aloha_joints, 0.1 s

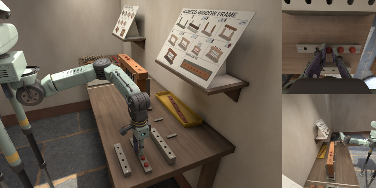R joints -6 101 94 92 -100 -85 -86, 646 -354 42, 0 0 -100, 1 -100 0, 17. Torso joints 608. Base. Camera 444 -871 622, 33 81 -48, 93 -38 0
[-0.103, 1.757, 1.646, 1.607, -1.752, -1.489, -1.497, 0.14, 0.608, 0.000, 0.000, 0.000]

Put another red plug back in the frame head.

[-0.127, 1.800, 1.610, 1.610, -1.796, -1.525, -1.480, 0.09, 0.609, 0.000, 0.000, 0.000]
